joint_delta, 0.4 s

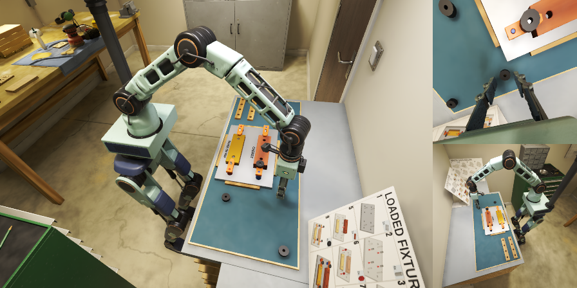R joints 5 49 -11 79 10 53 -9, 608 -120 66, 0 0 -100, 15 99 0, 47. Torso joints 404. Base. Camera 549 -608 786, -23 66 -72, 96 25 -8

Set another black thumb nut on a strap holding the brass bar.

R501526502504506470509475 B500500500
